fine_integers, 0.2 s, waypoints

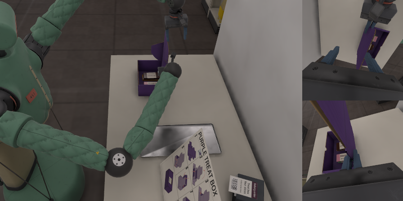R 781 270 161, -12 77 -63, 99 15 0, 7. L 820 336 339, 12 2 -99, -98 -14 -13, 80. Base. Camera 728 -913 1103, -1 71 -71, 100 6 5
78112,26964,16117,-15448,-17874,-7364,666,81964,33579,33851,-22954,19989,-1253,7981,0,0,0

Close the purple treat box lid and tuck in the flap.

78189,27000,15975,-15609,-17915,-7281,505,81944,33618,32327,-22951,19989,-1239,7981,-5,6,1
